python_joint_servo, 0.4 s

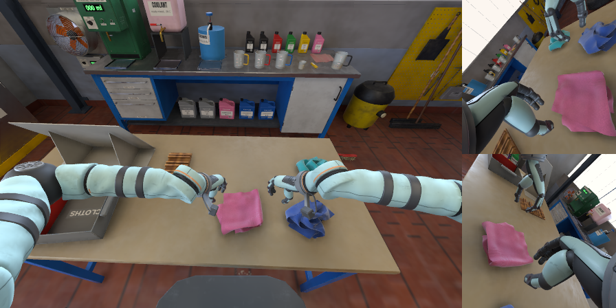R joints 49 68 -66 129 63 -57 52, 377 -151 1002, 0 0 -100, 72 69 0, 30, tips 13 18 105, 18 61 105, 3 61 105. L joints 61 46 -78 121 54 -77 89, 392 45 986, 0 0 -100, -85 52 0, 32, tips 13 -17 104, 18 -62 105, 3 -62 105. Torso joints 371. Base. Head 0 45. Camera 86 0 1504, 69 0 -72, 0 -100 0
right.servo_j([0.852, 1.189, -1.158, 2.248, 1.093, -0.994, 0.903])
right.gripper.move(0.030)
right.move_thumb(0.013, 0.018, 0.105)
right.move_index(0.018, 0.061, 0.105)
right.move_middle(0.003, 0.061, 0.105)
left.servo_j([1.072, 0.796, -1.370, 2.120, 0.938, -1.343, 1.547])
left.gripper.move(0.032)
left.move_thumb(0.013, -0.017, 0.104)
left.move_index(0.018, -0.062, 0.105)
left.move_middle(0.003, -0.062, 0.105)
torso.move(0.371)
base.move(0.000, 0.000, 0.000)
head.move(0.002, 0.785)

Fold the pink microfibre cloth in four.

right.move_thumb(0.013, 0.017, 0.104)
right.move_index(0.018, 0.060, 0.105)
left.servo_j([0.993, 0.666, -1.375, 2.136, 0.914, -1.682, 1.933])
left.gripper.move(0.040)
left.move_thumb(0.013, -0.013, 0.104)
left.move_index(0.018, -0.066, 0.105)
left.move_middle(0.003, -0.066, 0.105)
